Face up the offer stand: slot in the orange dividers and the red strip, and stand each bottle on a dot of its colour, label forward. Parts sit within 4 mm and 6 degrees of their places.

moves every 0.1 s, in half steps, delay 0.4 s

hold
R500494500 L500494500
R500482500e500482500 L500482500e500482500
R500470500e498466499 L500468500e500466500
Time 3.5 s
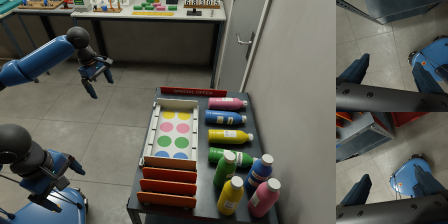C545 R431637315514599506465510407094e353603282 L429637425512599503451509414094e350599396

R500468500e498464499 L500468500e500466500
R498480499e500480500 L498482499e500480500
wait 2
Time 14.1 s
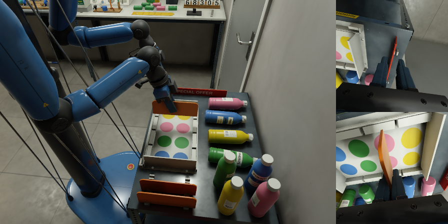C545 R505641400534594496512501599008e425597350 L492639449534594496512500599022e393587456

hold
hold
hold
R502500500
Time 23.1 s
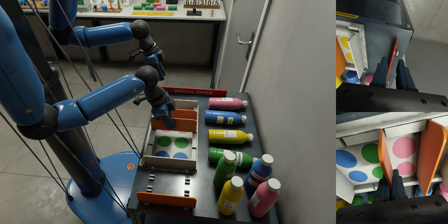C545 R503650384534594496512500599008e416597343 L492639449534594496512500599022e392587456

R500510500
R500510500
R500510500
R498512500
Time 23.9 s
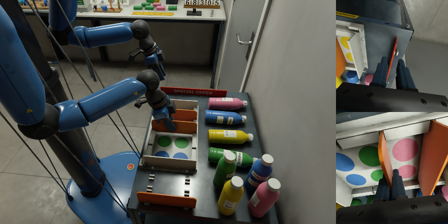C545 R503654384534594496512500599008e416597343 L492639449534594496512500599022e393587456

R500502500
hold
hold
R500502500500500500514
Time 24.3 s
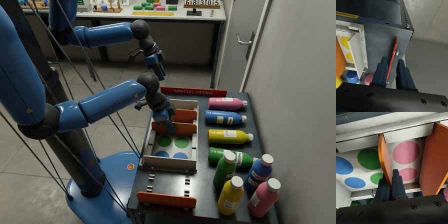C545 R503656384534594496512500599008e416597343 L492639449534594496512500599022e393587456

hold
hold
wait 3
R500490500
R500460500500500502500
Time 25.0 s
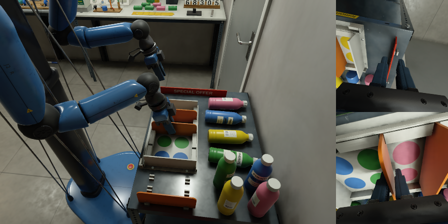C545 R503656384534594496512500599022e416597343 L492639449534594496512500599022e393587456

R497430494501500506500
R493416477501500508500
R488424453501500508500
R483454425501500508500
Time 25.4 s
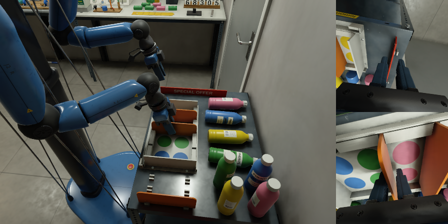C545 R503654384534594496512500599022e416597344 L492639449534594496512500599022e393587456

R478484402501500508500
R475500394499500508500
R477504394499502506500
R477504394499502506500
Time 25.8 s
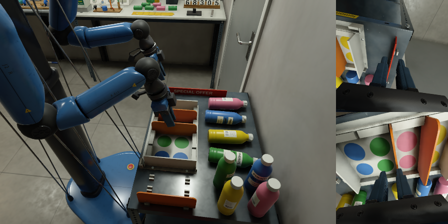C545 R501638377529596497511500599022e413597343 L492639449534594496512500599022e393587456

R477504394499500508500
R477506394499500508500
R477506394499500506500
R477506394499500506500
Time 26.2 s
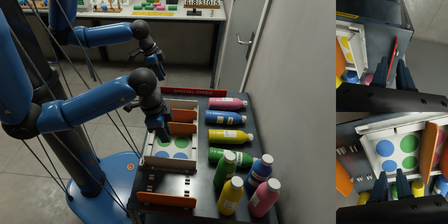C545 R497638357524597498512499599022e406596344 L492639449534594496512500599022e393587456

R478504400499500506500
R483504421499502506500
R489504445498502504500
R495502472
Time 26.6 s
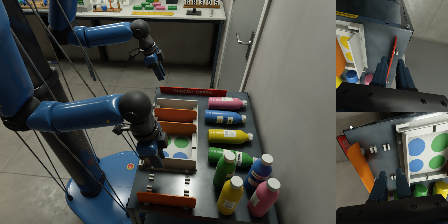C545 R492638334519598498511500599022e403595350 L492639449534594496512500599022e392587456

hold
R500500500
hold
R504502500500500498500
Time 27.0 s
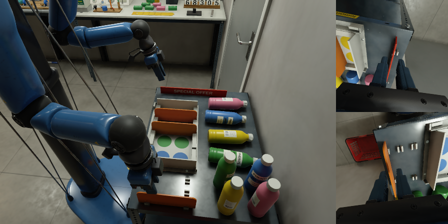C545 R488639316515599498512500599022e409596353 L492639449534594496512500599022e392587456

R512514499499500490500
R520528498498500482500
R526538497497500478500
R526544497497500478500
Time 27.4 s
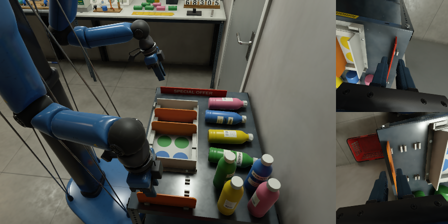C545 R488639316515599498512500599022e409596353 L492639449534594496512500599022e393587456

R520546500498500484500
R516544498499500490492
R512540499
R508532499
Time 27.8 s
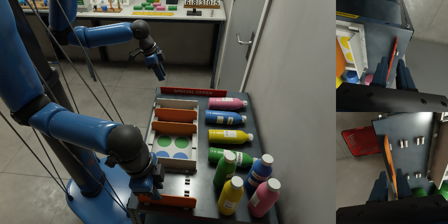C545 R493646316528596497512500599022e405595355 L492639449534594496512500599022e393587456

R502516500
hold
hold
R500500500500500500486
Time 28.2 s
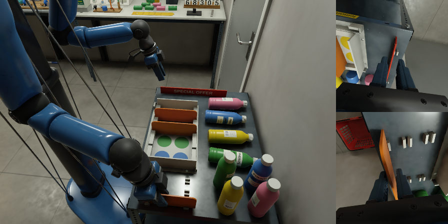C545 R496656315534594496512500599022e405595355 L492639449534594496512500599022e393587456

hold
hold
R500500500
hold
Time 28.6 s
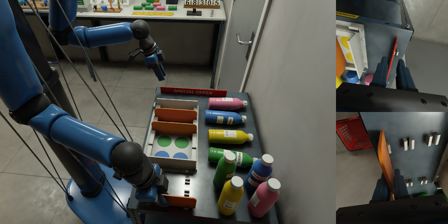C545 R496657315534594496512500599008e405595355 L492639449534594496512500599022e393587456

hold
R500470500
R500440504
R502424520
R505426542
R506450568
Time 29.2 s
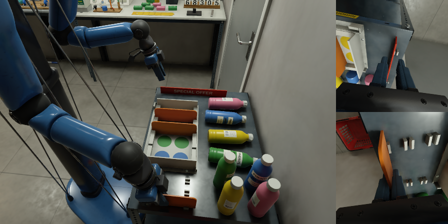C545 R496656315534594496512500599008e405595355 L492639449534594496512500599022e393587456

R508478588
R509494596
R510498598
R510502598
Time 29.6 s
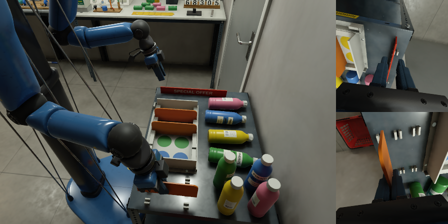C545 R497641322534594495512500599008e402595353 L492639449534594496512500599022e393587456

R510502598
R509504594
R508508586
R506524566
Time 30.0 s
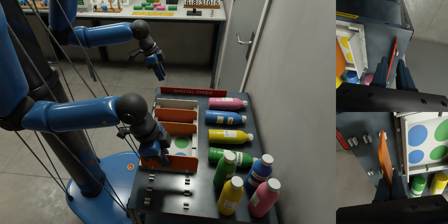C545 R498639340534594495512501599008e399594348 L492639449534594496512500599022e393587456

R505538542
R502544520
R501540506
R500524500
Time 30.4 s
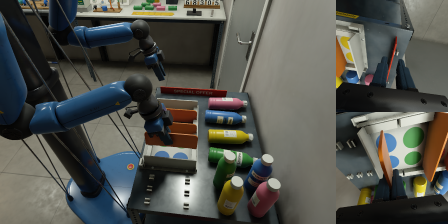C545 R500641362534594495512500599008e405595341 L492639449534594496512500599022e393587456

hold
hold
hold
R500500500
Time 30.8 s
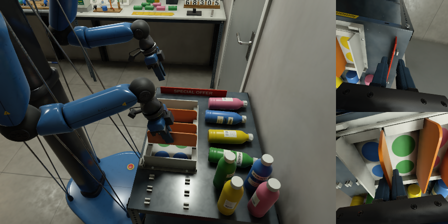C545 R501649366534594496512500599008e406596341 L492639449534594496512500599022e393587456

R500502500
R500506500
R500508500
R500510500
R498510500
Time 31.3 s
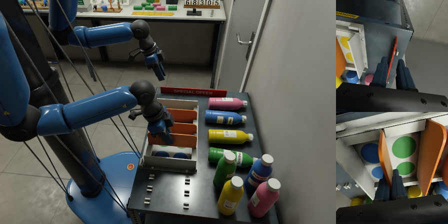C545 R501650366534594496512500599008e406596341 L492639449534594496512500599022e393587456

R498510500
R500510500
R500510500
R500510500
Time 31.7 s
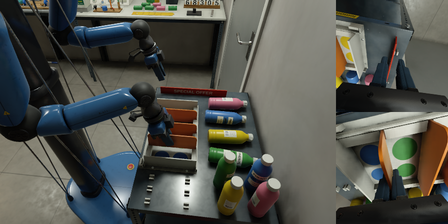C545 R501652366534594496512500599008e406596341 L492639449534594496512500599022e393587456

R500510500
R500510500
R500508500
hold
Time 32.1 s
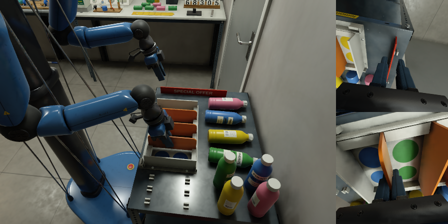C545 R500655366534594496512500599008e406596341 L492639449534594496512500599022e393587456

R500500500
hold
hold
hold
hold
